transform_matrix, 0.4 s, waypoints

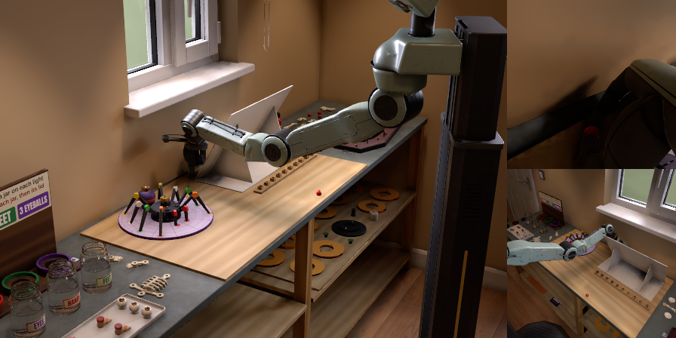R 715 -471 10, 0 1 -100, 12 -99 -1, 2, tips 23 39 128, 24 69 131, 8 52 80, -13 49 72. Base. Camera 281 1857 979, 9 -92 -37, -100 -10 1
matrix: 0.992 0.124 0.000 0.715 0.124 -0.992 0.006 -0.471 0.001 -0.006 -1.000 0.010; gripper: 0.002; thumb: 0.023 0.039 0.128; index: 0.024 0.069 0.131; middle: 0.008 0.052 0.080; ring: -0.013 0.049 0.072
base: 0.000 0.000 0.000

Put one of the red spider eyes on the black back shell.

matrix: 0.992 0.124 0.000 0.715 0.124 -0.992 0.006 -0.469 0.001 -0.006 -1.000 0.025; gripper: 0.000; thumb: 0.023 0.044 0.126; index: 0.025 0.064 0.128; middle: 0.008 0.053 0.077; ring: -0.013 0.050 0.068
